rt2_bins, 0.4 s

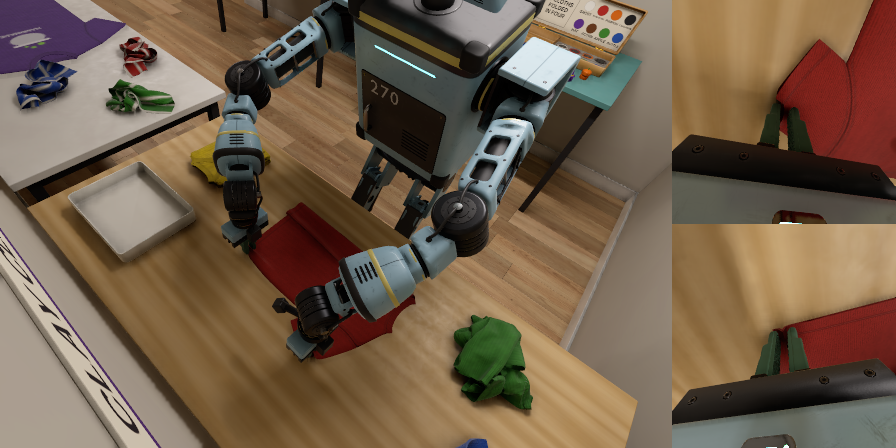R 536 -98 14, 0 0 -100, -100 -2 0, 11. L 608 221 15, 0 -1 -100, -100 0 0, 11. Base. Camera 835 406 844, -50 -38 -78, -69 72 10

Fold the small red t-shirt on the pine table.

0 124 128 129 128 127 128 242 124 128 128 128 129 128 243 128 128 128
